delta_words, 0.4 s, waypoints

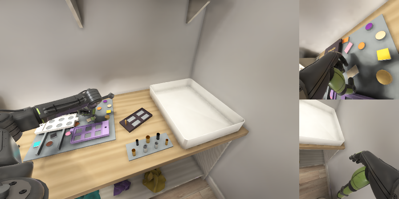R 418 303 126, 0 100 0, 39 0 92, 96, tips 15 -12 123, 21 106 124, 4 106 125, -13 107 122, -28 104 102. L -348 522 497, -15 98 -15, 70 0 -71, 22, tips 16 -21 106, 17 -73 107, 6 -44 74, -10 -40 66, -22 -39 59. Base. Camera 546, 0 61 79, 100 0 0

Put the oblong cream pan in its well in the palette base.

R right 0 tipaway 0 L left 1 down 21 open 1t500500500i499501500m500500500r500500500l500500500 B500500500
